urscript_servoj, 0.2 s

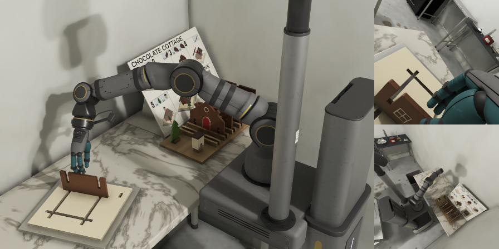R joints -20 55 9 55 32 71 -96, 496 318 115, -2 0 -100, -35 94 1, 16, tips 12 25 105, 17 53 106, 3 54 106. Torso joints 582. Base. Camera -429 988 946, 53 -66 -53, -79 -61 -3
servoj([-0.3506, 0.9641, 0.1509, 0.9595, 0.5637, 1.2381, -1.6760])
rq_move(204)
set_thumb([0.012, 0.025, 0.105])
set_index([0.017, 0.053, 0.106])
set_middle([0.003, 0.054, 0.106])
set_torso([0.582])
set_base([0.000, 0.000, 0.0000])

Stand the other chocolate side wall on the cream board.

servoj([-0.2274, 0.7738, 0.1573, 1.1997, 0.5748, 1.2585, -1.7792])
set_middle([0.003, 0.054, 0.105])
set_base([0.000, 0.000, 0.0001])
